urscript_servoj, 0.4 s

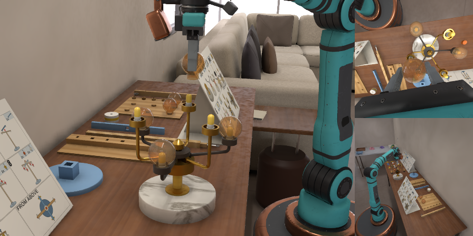R joints -61 2 81 0 97 40, 360 530 339, 0 0 -100, -36 93 0, 57. Base. Camera -48 1437 537, 42 -85 -32, -89 -45 2
servoj([-1.0584, 0.0379, 1.4096, -0.0033, 1.6914, 0.6943])
rq_move(123)
set_base([0.000, 0.000, 0.0000])

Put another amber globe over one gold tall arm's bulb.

servoj([-1.2194, 0.1251, 1.2965, 0.0040, 1.7165, 0.8565])
rq_move(132)
